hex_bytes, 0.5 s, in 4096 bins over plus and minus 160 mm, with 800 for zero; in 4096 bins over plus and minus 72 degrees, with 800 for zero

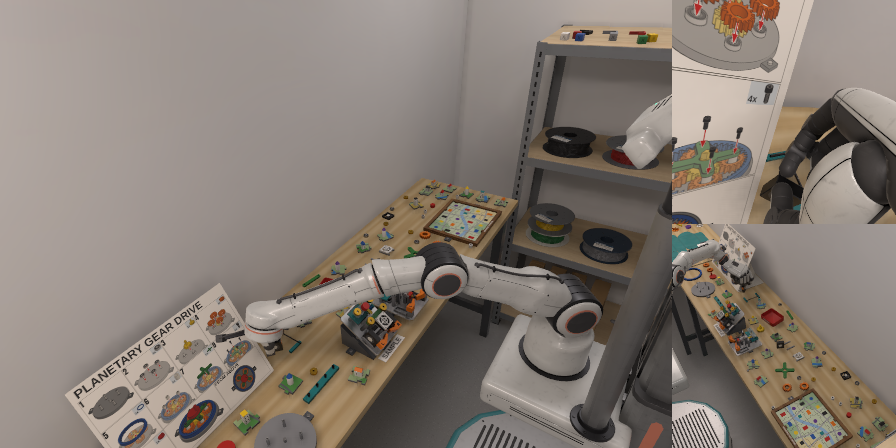R -263 941 857, -2 99 10, -14 -10 98, 0, tips 24 50 154, 26 81 156, 9 63 89, -14 60 80, -31 59 73. Base. Camera 1004, -4 54 84, 100 8 0

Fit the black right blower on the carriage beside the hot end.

5D59566EA8017F789CFFF800800800800800800800800800800800800800800800800800800
